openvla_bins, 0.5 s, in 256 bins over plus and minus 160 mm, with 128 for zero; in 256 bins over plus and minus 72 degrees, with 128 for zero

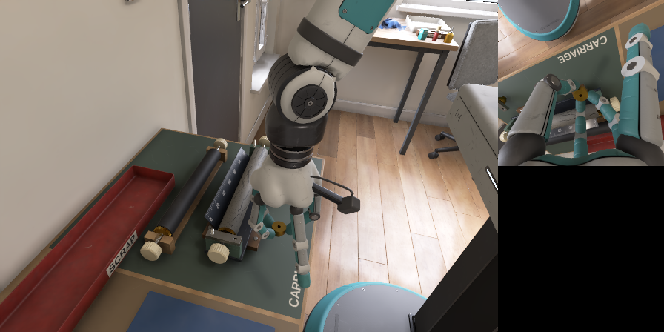R 51 104 527, -4 79 62, -100 -6 1, 20, tips 0 -18 145, 100 -33 140, 11 14 146, -11 14 146, -90 -29 145. Base. Camera 495, 4 -79 -61

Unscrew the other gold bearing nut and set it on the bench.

134 169 160 127 142 139 9 128 128 128 128 128 128 128 128 128 128 128 128 128 128 128 128 128 128
